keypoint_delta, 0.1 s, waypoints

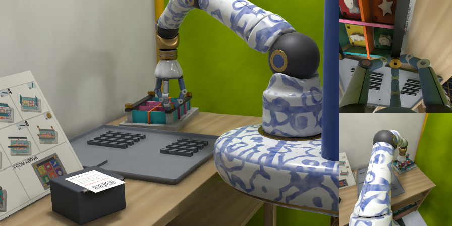R -15 403 1778, -1 100 -1, 74 0 -67, 21, tips 0 -18 146, 16 9 146, -17 9 146. Base. Camera 1286, -1 24 97, 100 4 0

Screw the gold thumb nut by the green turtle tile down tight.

R500501500495500500503500495t500497500i502501500m497502500 B500500500
